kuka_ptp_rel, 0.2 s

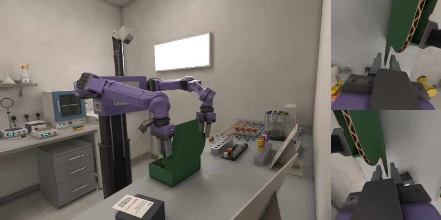R joints 98 18 62 56 -36 -85 -39, 633 -131 982, -3 13 -99, 100 6 -3, 26. L joints 95 31 72 69 -48 -87 -26, 610 169 983, -2 -14 -99, -100 -6 3, 26. Torso joints 831. Base. Camera 1171 -607 1262, -74 66 -14, 67 74 -4

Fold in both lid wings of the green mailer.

R: PTP_REL {A1 -0.15, A2 -0.15, A3 0.24, A4 -0.33, A5 -0.04, A6 -0.27, A7 0.05}
L: PTP_REL {A1 -5.04, A2 0.86, A3 8.45, A4 -0.30, A5 -4.25, A6 -4.97, A7 2.56}
